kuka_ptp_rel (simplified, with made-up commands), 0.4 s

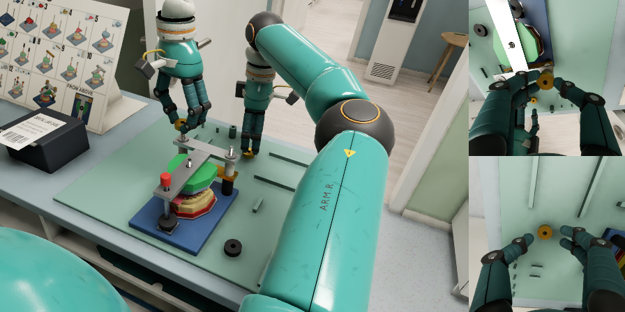R joints 129 34 -81 53 103 -98 -146, 615 -37 57, -3 -3 -100, -97 -25 4, 41, tips 0 -30 146, 12 29 147, -12 28 147. L joints 154 55 -99 95 -52 86 143, 468 55 154, 0 -4 -100, 23 97 -4, 19, tips 0 18 145, 12 -18 146, -12 -18 146. Torso joints 372. Base. Camera 24 -224 467, 75 29 -60, 41 -91 8

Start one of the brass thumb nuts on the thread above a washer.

R: GRIP(41.2)
L: PTP_REL {A1 -1.06, A2 0.20, A3 -0.46, A4 1.64, A5 -1.02, A6 -1.78, A7 0.63}
L: GRIP(4.6)
